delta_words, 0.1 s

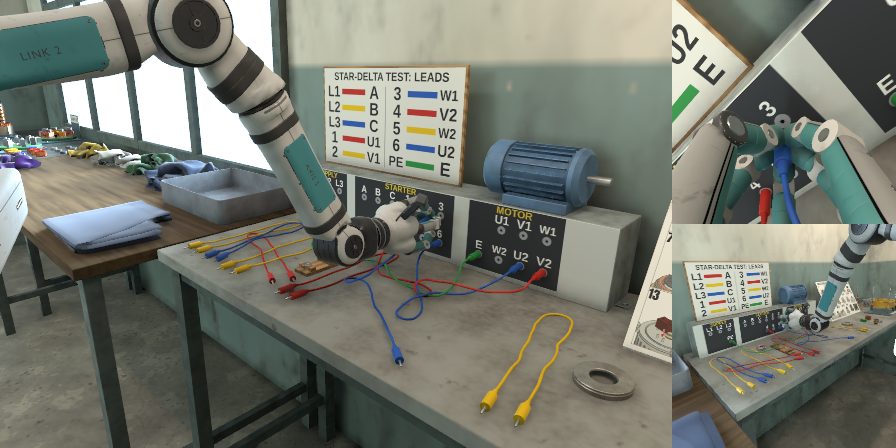R 186 303 961, 73 5 68, -13 99 7, 6, tips 0 -12 143, 10 -3 146, 6 8 143, -7 9 143, -12 -2 145. Camera 403, 0 31 95, 100 1 0

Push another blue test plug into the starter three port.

R right 2 away 2 open 3t500518488i468511472m484479479r517478478l532509473
